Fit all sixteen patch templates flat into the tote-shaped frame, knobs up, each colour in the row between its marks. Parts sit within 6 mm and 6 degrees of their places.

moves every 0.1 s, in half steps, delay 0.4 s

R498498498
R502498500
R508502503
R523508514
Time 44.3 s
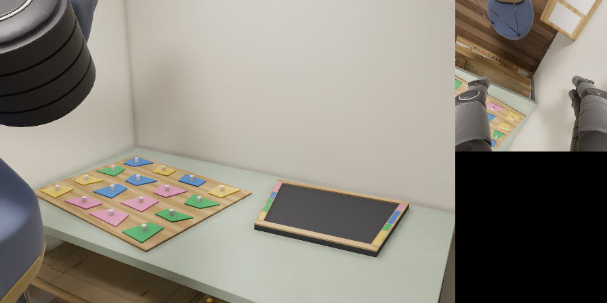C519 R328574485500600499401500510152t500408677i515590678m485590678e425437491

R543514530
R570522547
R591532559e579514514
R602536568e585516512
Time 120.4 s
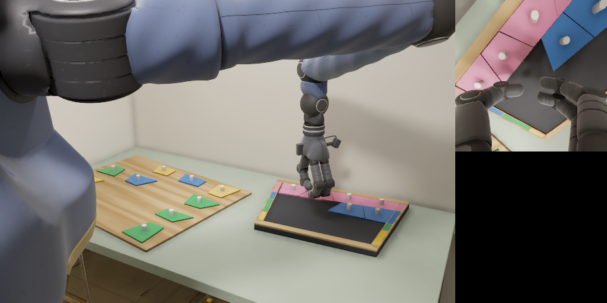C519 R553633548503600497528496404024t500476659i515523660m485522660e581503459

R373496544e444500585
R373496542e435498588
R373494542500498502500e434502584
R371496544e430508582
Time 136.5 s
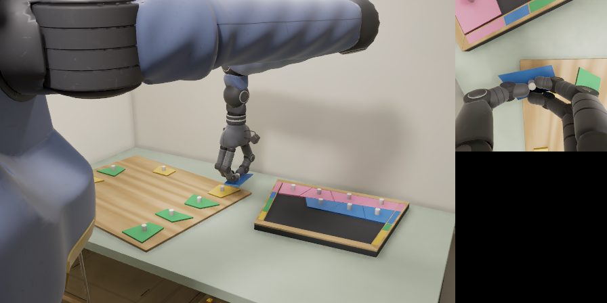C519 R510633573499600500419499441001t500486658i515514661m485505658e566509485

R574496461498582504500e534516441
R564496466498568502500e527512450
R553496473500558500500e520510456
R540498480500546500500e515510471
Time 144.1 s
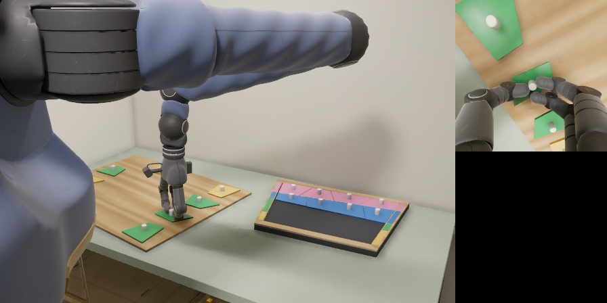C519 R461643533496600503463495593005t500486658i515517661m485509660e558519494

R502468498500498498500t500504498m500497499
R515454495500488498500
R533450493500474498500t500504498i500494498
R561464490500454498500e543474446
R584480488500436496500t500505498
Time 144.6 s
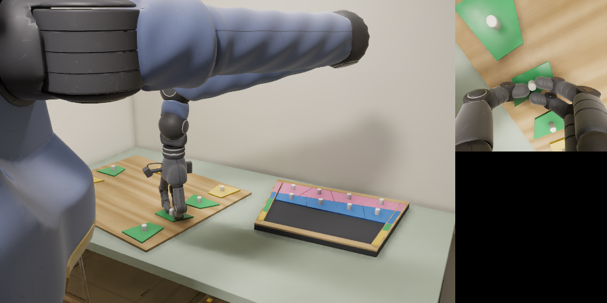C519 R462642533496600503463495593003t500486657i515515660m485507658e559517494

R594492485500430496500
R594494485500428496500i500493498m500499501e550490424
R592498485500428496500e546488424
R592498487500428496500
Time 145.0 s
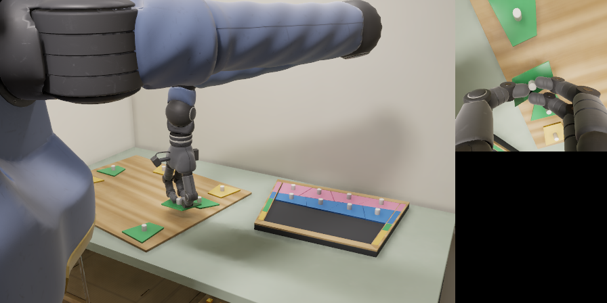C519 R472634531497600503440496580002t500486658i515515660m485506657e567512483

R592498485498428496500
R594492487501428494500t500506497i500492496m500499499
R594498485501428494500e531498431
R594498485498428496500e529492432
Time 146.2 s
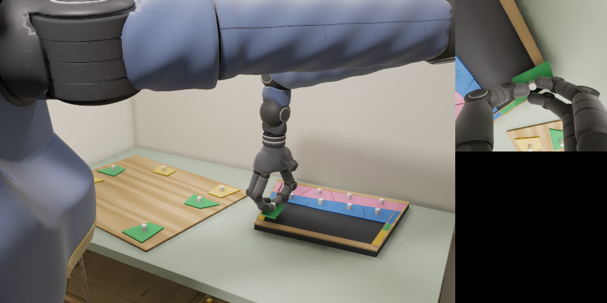C519 R534633523500600500423500436001t500487658i515515661m485504657e589510437

R594496485498428498500
R594496485498428498500
R594496485498428498500
R586496486498434498500
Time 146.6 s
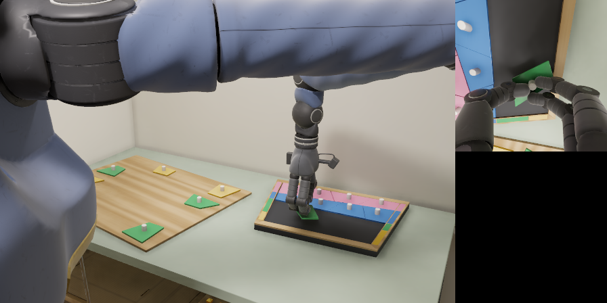C519 R555633520501600499467499406001t500487658i515515661m485504657e592510426

R573496489498442496500
R557498491498454496500
R541500492498464498500
R527504495498476498500
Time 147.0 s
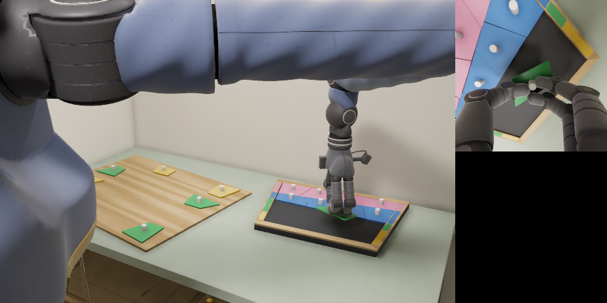C519 R576633517501600498520498402001t500487658i515515661m485504657e593511418

R516510498500486498500
R506512499
R500512498
R498510498
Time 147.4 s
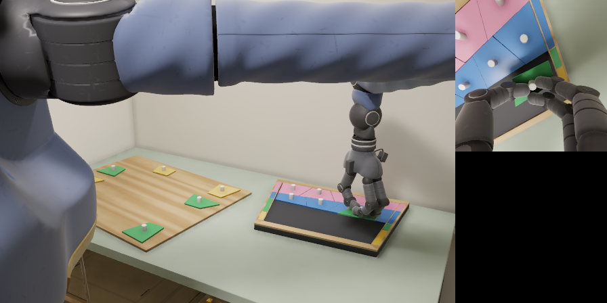C519 R587634516503600497550496414001t500487658i515515661m485504657e593512416

R498506498
hold
R496498498
hold
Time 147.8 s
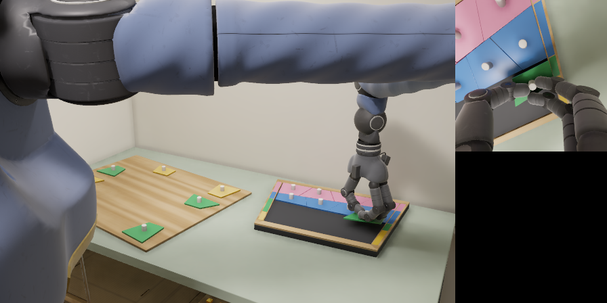C519 R589637516503600498554496416001t500487658i515515661m485504657e593512417

R498496498
hold
R498496500500498500500
hold
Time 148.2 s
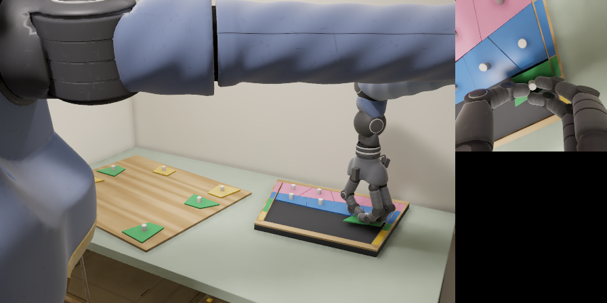C519 R589638515504600498553496416001t500487658i515515661m485504657e593513417

hold
hold
R498500498500502500500
R498504498502504500500
R498506498
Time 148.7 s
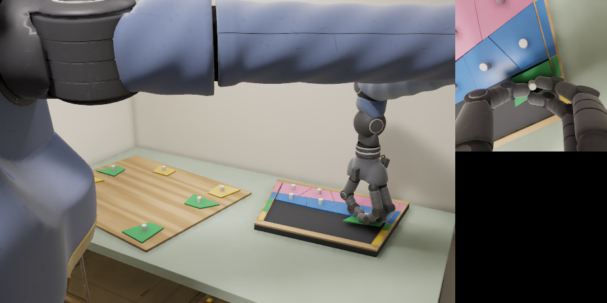C519 R589638516504600498554496416001t500487658i515515661m485504657e593513417

R498508498
R500506500
R502502500
R502500498
R500502498
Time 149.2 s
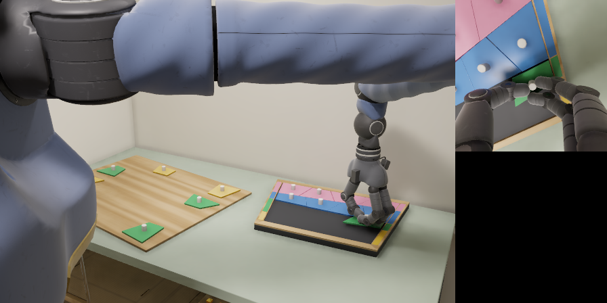C519 R589640516503600498553497415001t500487658i515515661m485504657e593513417

hold
hold
hold
R498498498t500503499i500495498
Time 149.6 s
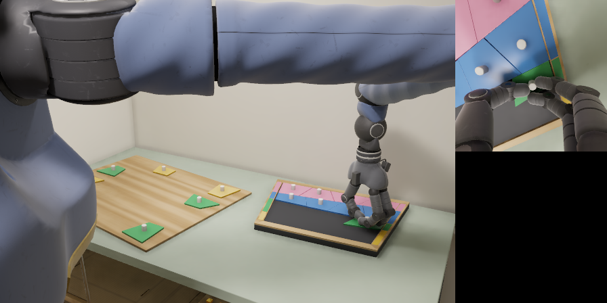C519 R590641516503600498553497415001t500487658i515515661m485504657e593513417

Rt500500501i500499500
R498496498t500498500i500501500m500502500
Rt500497500i500503500m500503500
R498494498t500496500i500504500m500505500
R496492498t500492500i500508500m500513501
R496484500t500491500m500514502
R494474499t500494500i500503499m500512502
R480466504500502500500
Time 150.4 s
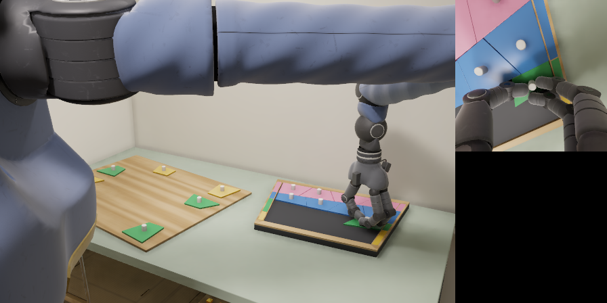C519 R590641516503600498553497415006t500484659i515518661m485507657e593513417

R459464512m500503501
R428472521500502500500
R401484531500504500500
R378492536498506500500
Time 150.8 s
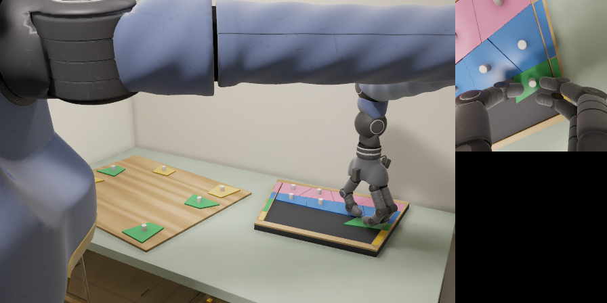C519 R588637516503600499552497415023t500476659i515523660m485521659e593513416

R368496539498506500500m500501500
R365496541500506502500
R363496541500506502500
R365498541500506502500
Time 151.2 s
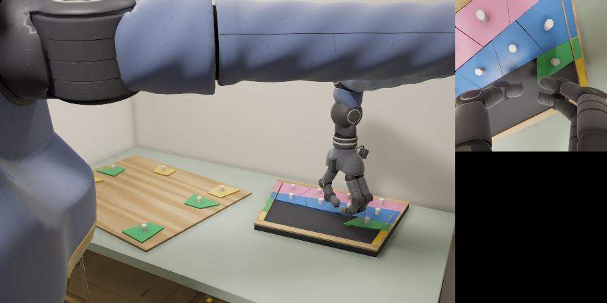C519 R569633523504600498550497413024t500476659i515523660m485522660e592512426

R363496541500506502500
R366496539498506502500
R363496541500506500500
R365498541500506500500
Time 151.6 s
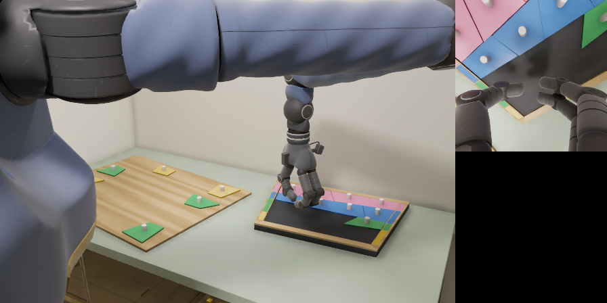C519 R540633532504600498546496411024t500476659i515523660m485523660e587512446

R370496540500506502500
R378498534500504502500
R388498531500504500500
R405496529500504500500
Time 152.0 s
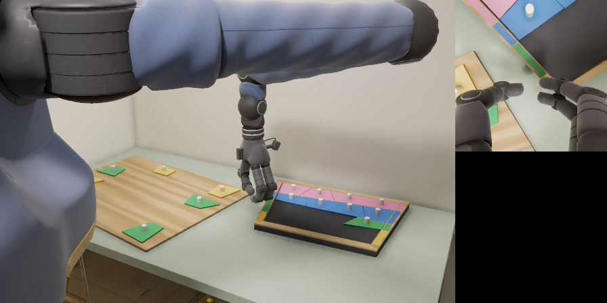C519 R511633541504600497541496409024t500476659i515523660m485523660e576513469

R419496524500504502500
R438500518
R455504512
R471508505500502500500
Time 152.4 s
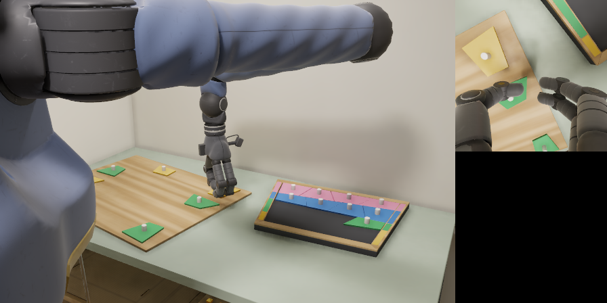C519 R487633549504600496538495408024t500476659i515523660m485523660e564515488

R484510502
R490512501
R496512500
R498510498
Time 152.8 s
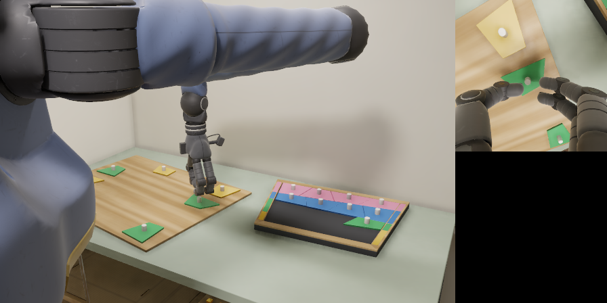C519 R477635552503600496537495407024t500476659i515523660m485523660e557517496

R498506498
hold
R498498498
hold
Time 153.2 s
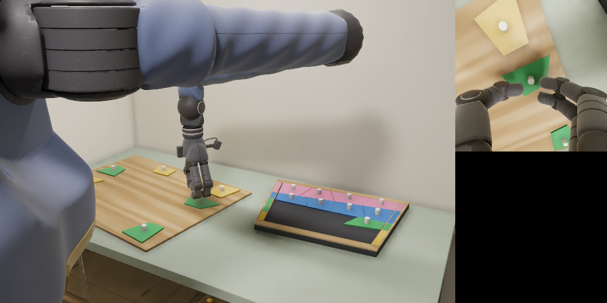C519 R476638552503600496536495407024t500476659i515523660m485523660e556519497

Re482408520
hold
hold
hold
hold
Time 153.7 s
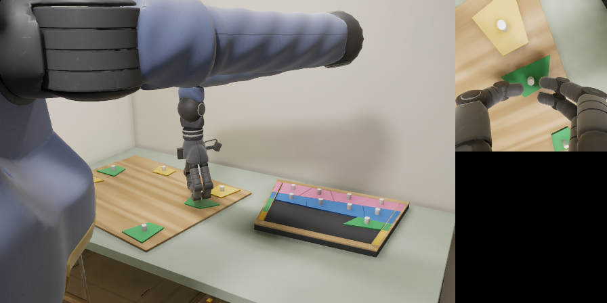C519 R476639552503600496536495407024t500476659i515523660m485523660e555515498

hold
hold
R498506498t500505500i500495500m500495500
R500516498500498500500
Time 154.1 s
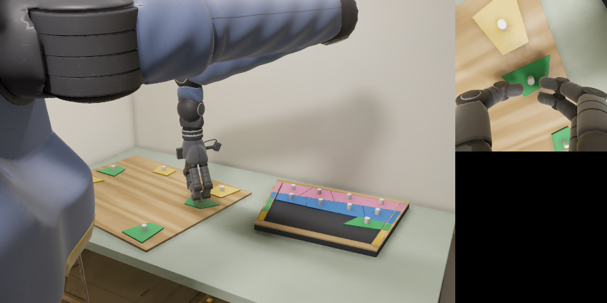C519 R476638552503600496536495407024t500476659i515523660m485523660e553507499

R500522498t500505500i500495500e500510502
R498520500t500503500i500495500m500495500
R496512498t500503500i500495500m500495500
Rt500503500i500495500m500495500
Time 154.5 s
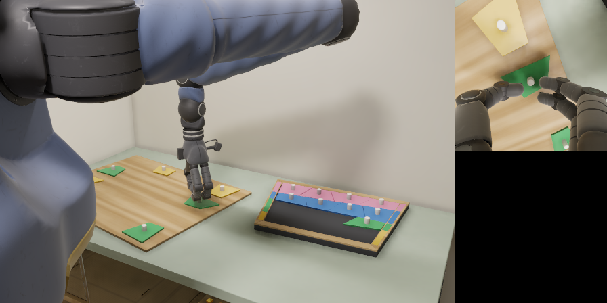C519 R476640552503600496537495407020t500478659i515521660m485521660e553509500

R498498498t500502501i500495500m500495500
Rt500503501i500499500m500495500
Rt500498500i500500499m500495500
Rm500495500
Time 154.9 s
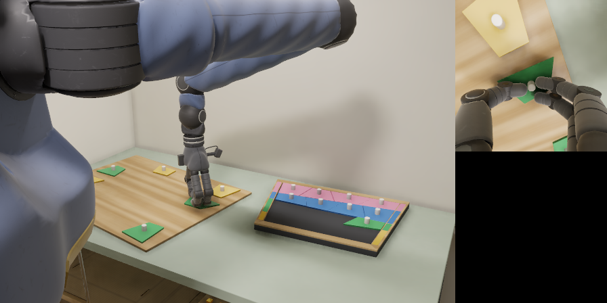C519 R476643552503600496537495407009t500483658i515515660m485515660e553509500

Rt500501499i500496498m500500499
Rt500504499i500495499m500500499
R498496498t500506498i500494498m500499498
R500484498
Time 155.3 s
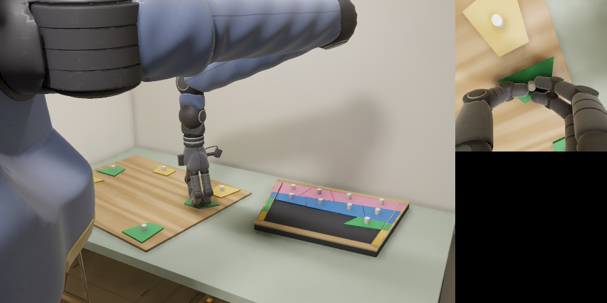C519 R476643552503600496537495407005t500484658i515514660m485509660e553509500

R502468496t500505498i500493497m500497499
R515454493t500505498
R533450487500498500500
R564462478500496500500t500505498i500492497
R591480471500494500500e557490431
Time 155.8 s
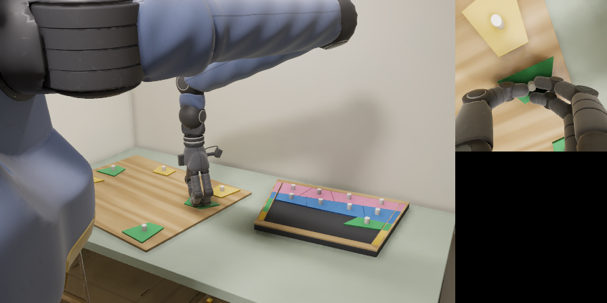C519 R477642552503600496537495407003t500485658i515514661m485507658e554508499

R610492464500492500500e564490418
R618494463500492500500
R622498462498492498500t500506497i500491496m500499500
R622498460498492498500
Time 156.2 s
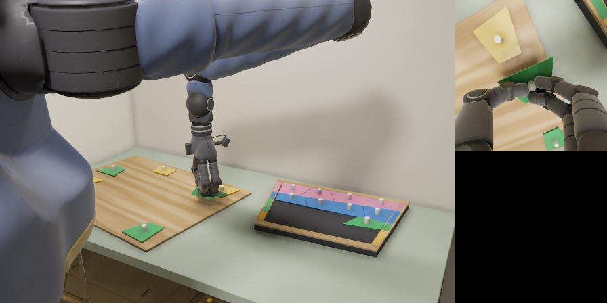C519 R487634549503600496539495408001t500486658i515514661m485506658e563504488

R622496462500492498500e551502405
R622496462502492498500e548502402
R620496461500492498500e541508408
R618496461500492498500e535508413
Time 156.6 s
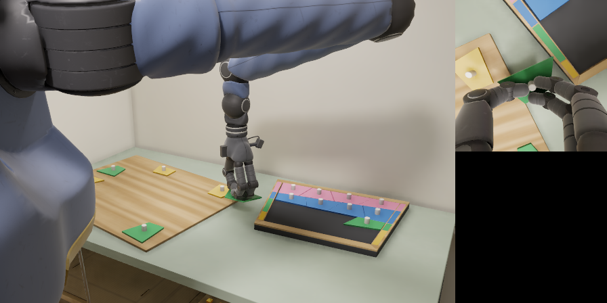C519 R513633541503600496545495411001t500486658i515514662m485505658e577504468

R610498464500494498500
R600496467500494498500
R585496472500494498500
R571496477500496498500
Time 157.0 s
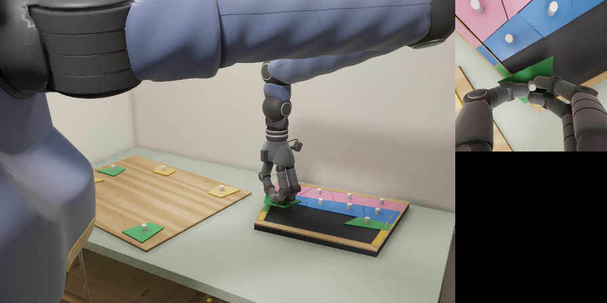C519 R540633533503600497550496414001t500486659i515514662m485505658e586504447

R554500481500496498500
R540502486
R525506490
R513510493500500498500
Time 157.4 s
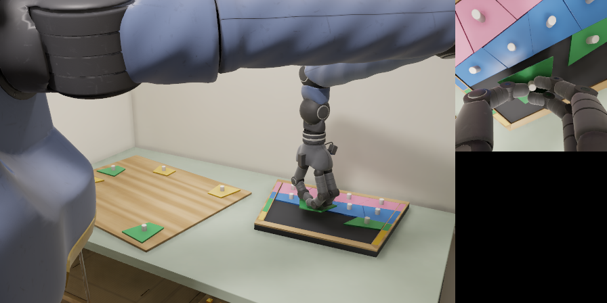C519 R561633527503600497554496416001t500486659i515514662m485505658e590507433

R504512496
R500512498
R498510498
R498504498e497496508
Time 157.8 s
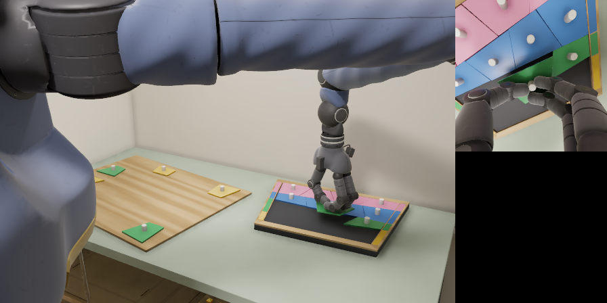C519 R569635524504600497556496417001t500486659i515514662m485505658e591508430

hold
R496496500i500490495
hold
hold
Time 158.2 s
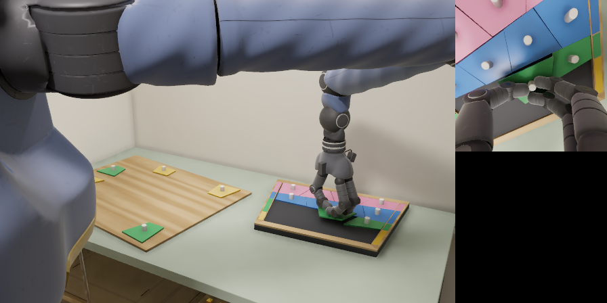C519 R570638524504600497556495417001t500486659i515514662m485505658e591508431

hold
R498500498500496498500
R496506498500494496500
R496508500
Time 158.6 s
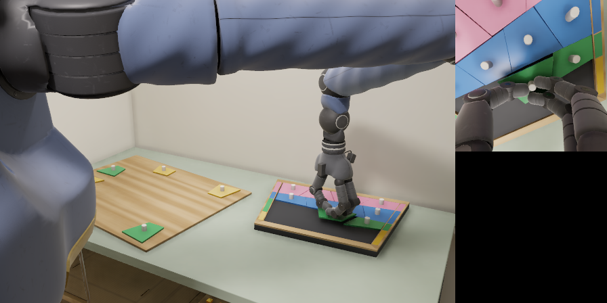C519 R570638524504600497556495417001t500486659i515514662m485505658e591507431

R498508500
R502506498500502500500
R506502499
R506500501500502500500
R502502500
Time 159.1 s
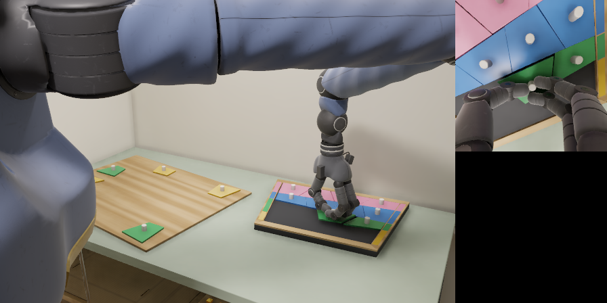C519 R570640524506600497558495419001t500486659i515514662m485505658e591508432

R500502498
hold
hold
Rt500503499i500495498
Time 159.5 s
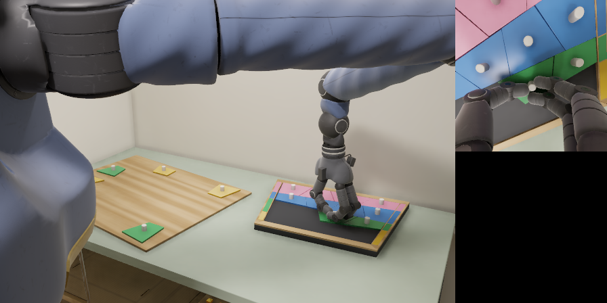C519 R571641524506600497557494418001t500486658i515514662m485505658e590508432

R500500498t500500501i500499500
R500498498t500498500i500501500m500502500
Rt500497500i500503500m500503500
R498496498t500496500i500505500m500505500
R498494498t500491500i500509500m500512501
R498484500t500488501i500508499m500514502
R494474501t500491500i500505499m500512502
R479464506500502500500t500499500
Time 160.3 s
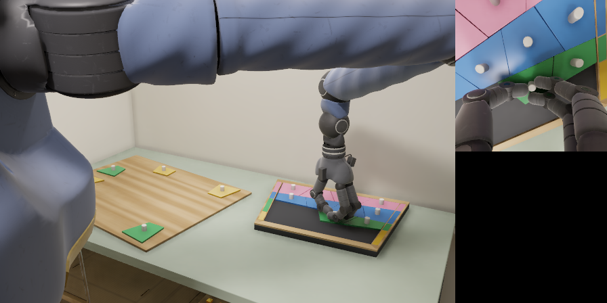C519 R571641524506600497557494418004t500484658i515515661m485507658e590508432

R462462516
R437472532500502500500
R413484546500504500500i500499499m500501500e479484574
R394492554498504500500
